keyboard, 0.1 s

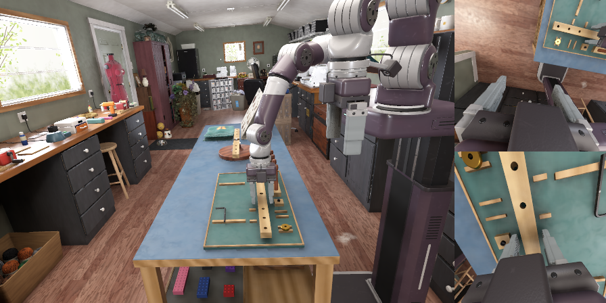R 85 455 763, 1 100 -8, -100 1 7, 48. L 220 171 496, 0 100 0, 6 0 100, 94. Base. Camera 484, -3 34 94, 100 7 0

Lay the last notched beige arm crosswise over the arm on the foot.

-
